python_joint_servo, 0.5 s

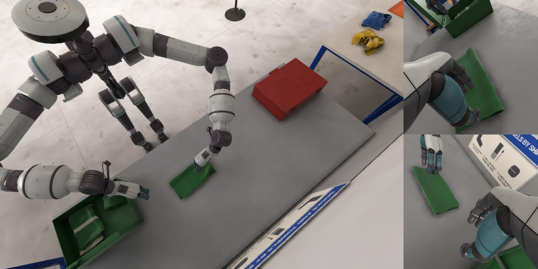R joints 110 62 -103 115 70 -41 23, 675 -194 988, 3 3 -100, 78 63 4, 48, tips 22 24 153, 30 92 154, 6 93 154. L joints 90 48 -85 87 111 -55 -61, 720 175 875, 1 -3 -100, -6 100 -3, 45, tips 21 -26 153, 30 -91 154, 6 -91 154. Torso joints 499. Base. Camera 1030 34 1988, -38 20 -90, 59 80 -7
right.servo_j([1.925, 1.078, -1.797, 2.009, 1.225, -0.712, 0.397])
right.gripper.move(0.048)
right.move_thumb(0.022, 0.024, 0.153)
right.move_index(0.030, 0.092, 0.154)
right.move_middle(0.006, 0.093, 0.154)
left.servo_j([1.566, 0.841, -1.486, 1.512, 1.931, -0.961, -1.068])
left.gripper.move(0.045)
left.move_thumb(0.021, -0.026, 0.153)
left.move_index(0.030, -0.091, 0.154)
left.move_middle(0.006, -0.091, 0.154)
torso.move(0.499)
base.move(0.000, 0.000, 0.000)

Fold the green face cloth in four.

right.servo_j([1.926, 1.087, -1.797, 2.011, 1.243, -0.709, 0.369])
right.gripper.move(0.049)
right.move_index(0.030, 0.093, 0.154)
left.servo_j([1.568, 0.829, -1.486, 1.500, 1.932, -0.990, -1.094])
left.move_thumb(0.022, -0.025, 0.153)
